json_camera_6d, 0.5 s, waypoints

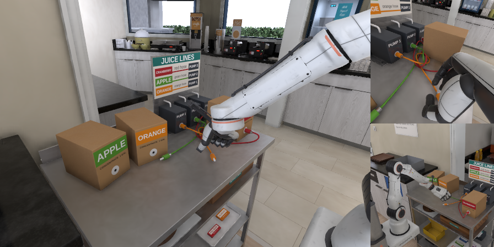R 78 88 829, -37 68 64, 55 -40 74, 14, tips 25 41 154, 25 91 156, 9 61 104, -14 57 91, -31 56 81. Base. Camera 504, 2 -90 -44
{"arm": {"position": [0.078, 0.088, 0.829], "rotation": [-0.750, -0.621, 0.227, 0.550, -0.396, 0.736], "gripper": 0.014, "thumb": [0.025, 0.041, 0.154], "index": [0.025, 0.091, 0.156], "middle": [0.009, 0.061, 0.104], "ring": [-0.014, 0.057, 0.091], "little": [-0.031, 0.056, 0.081]}, "base": [0.000, 0.000, 0.000]}

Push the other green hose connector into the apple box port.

{"arm": {"position": [0.031, 0.072, 0.855], "rotation": [-0.883, -0.384, -0.271, -0.055, -0.487, 0.872], "gripper": 0.014, "thumb": [0.025, 0.042, 0.154], "index": [0.025, 0.092, 0.156], "middle": [0.008, 0.061, 0.105], "ring": [-0.014, 0.057, 0.093], "little": [-0.030, 0.056, 0.084]}, "base": [0.000, 0.000, 0.000]}
